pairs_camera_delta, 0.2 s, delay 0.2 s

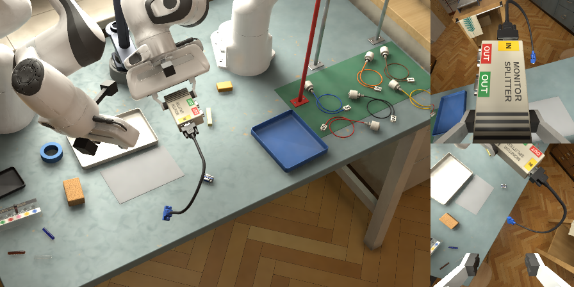R -224 -5 1516, 40 41 82, 86 15 -49, 60. L -89 -106 1718, 38 92 1, -92 38 -9, 60. Camera 1492, 4 -65 -76

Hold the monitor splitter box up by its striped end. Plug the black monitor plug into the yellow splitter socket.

R: position x=-37 y=+3 z=-29 rotation rx=+1.1 ry=+4.4 rz=+5.1 | L: position x=-53 y=-28 z=-15 rotation rx=-1.8 ry=-18.6 rz=-15.4 grip=-10
